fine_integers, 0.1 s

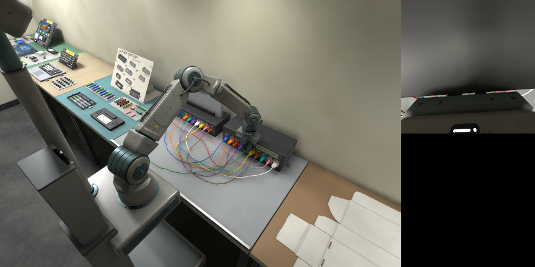R 609 -178 53, 0 0 -100, -2 -100 0, 22. Base. Camera -180 -532 890, 58 48 -66, 64 -77 -1
60912,-17795,5290,-31383,322,-52,2184,0,0,0

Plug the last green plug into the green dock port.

60820,-17787,5478,-31385,185,-50,3084,15,0,-3
